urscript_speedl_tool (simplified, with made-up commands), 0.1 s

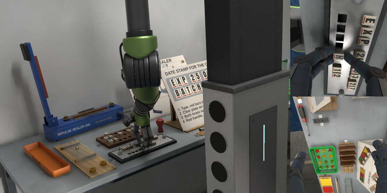R 461 243 1892, 0 100 0, -57 0 82, 126, tips 0 -75 146, 12 74 147, -12 74 147. L -60 578 1302, 0 100 0, -57 0 82, 17, tips 0 18 145, 12 -16 147, -12 -16 146. Base. Camera 605, -2 28 96, 100 9 0

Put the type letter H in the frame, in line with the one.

right: speedl(in_tool([0.000, 0.000, 0.000, 0.00, 0.00, 0.00]), a=5)
right: rq_move(0)
right: set_thumb([0.000, 0.000, 0.000])
right: set_index([0.000, 0.000, 0.000])
right: set_middle([0.000, 0.000, 0.000])
left: speedl(in_tool([-0.001, -0.007, -0.011, 0.00, 0.00, 0.00]), a=5)
left: rq_move(210)
left: set_thumb([0.000, 0.000, 0.000])
left: set_index([0.000, 0.000, 0.000])
left: set_middle([0.000, 0.000, 0.000])
set_base([0.000, 0.000, 0.00])
